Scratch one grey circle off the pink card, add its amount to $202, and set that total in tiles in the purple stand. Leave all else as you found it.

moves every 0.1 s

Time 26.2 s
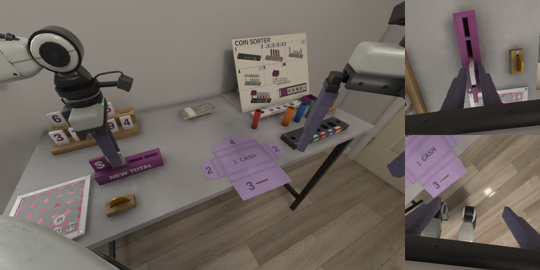C540 R562556297500600500591500458128e606501237 L440585323500600500540500408025e375528288

L500490500
L499479501
L497467503
L492459507
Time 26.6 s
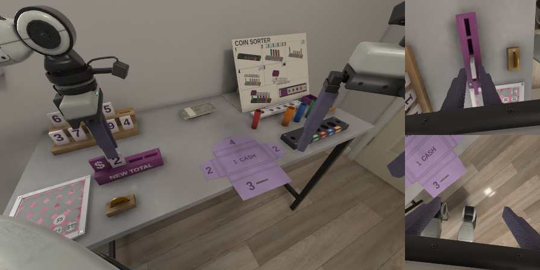C540 R562556297500600500591500458128e606501237 L440576324500600500540500408025e375523287

L482461515e502491499
L472470523
L466484529
L462494532
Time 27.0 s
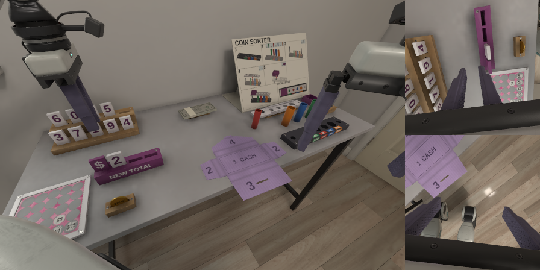C540 R562556297500600500591500458128e606500237 L429562333501600500540500408025e376521287

L460501533
L459504534
L459506534
L460506534
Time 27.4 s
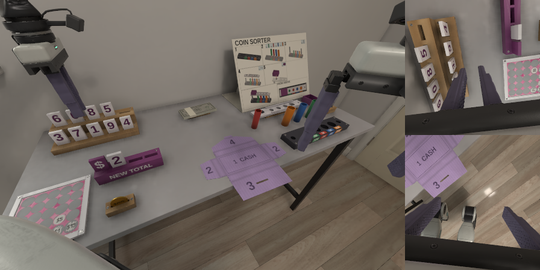C540 R562556297500600500591500458128e606500237 L411563348501600499540499408025e376522288

L460505535
L460505535
L461505532
L465506529
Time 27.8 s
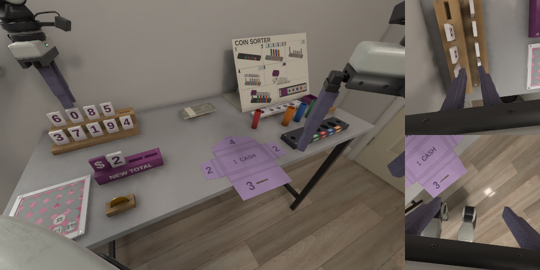C540 R562556297500600500591500458128e606500237 L394564363501600499540499408025e380516292

L477511520
L488515511
L494510505
hold
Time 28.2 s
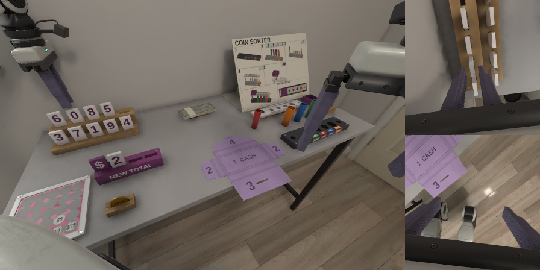C540 R562556297500600500591500458128e606500237 L388569368500600500540499408025e383515295

hold
L500501500
L500502500
L500506500
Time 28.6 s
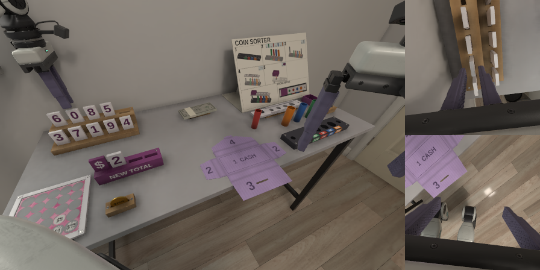C540 R562556297500600500591500458128e606500237 L388569368500600500540500408025e383515295

L500511500
L500515500
L500517500
L500515500
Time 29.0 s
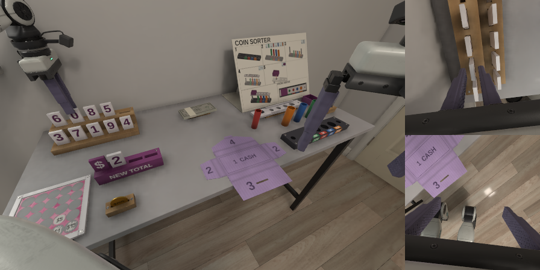C540 R562556297500600500591500458128e606500237 L388575368500600500540500408025e382518294

L500511500
L500506500
hold
hold
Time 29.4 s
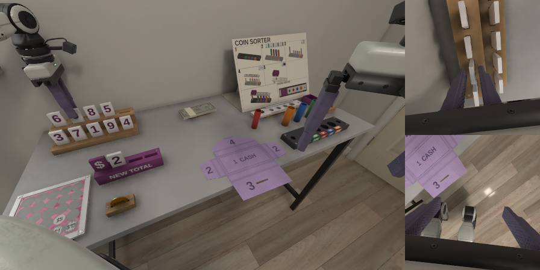C540 R562556297500600500591500458128e606500237 L388578369500600500540500408025e381519294

L500500500500500500475
hold
hold
hold
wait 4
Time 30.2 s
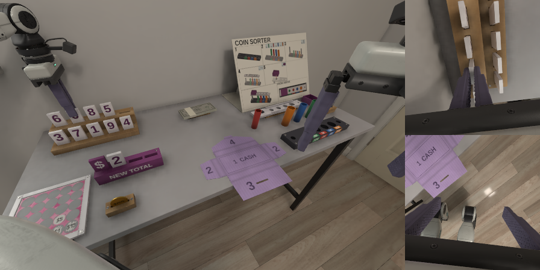C540 R562556297500600500591500458128e606500237 L388578368500600500540500408008e381519294

L500490500
L502478499
L509467495
L518463489
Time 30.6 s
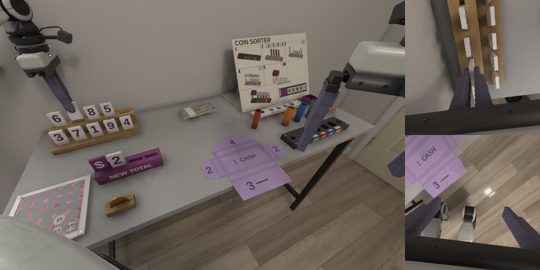C540 R562556297500600500591500458128e606500237 L389570368500600500540500408008e382516294

L530472481
L539485474
L543493471e491508492
L545495470
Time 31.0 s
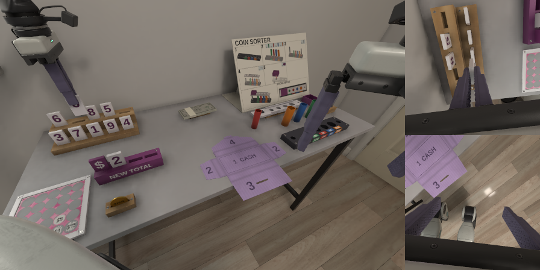C540 R562556297500600500591500458128e606500237 L405561357499600501540501408008e379516290

L546496470
L546495471
L546495471
L546496470
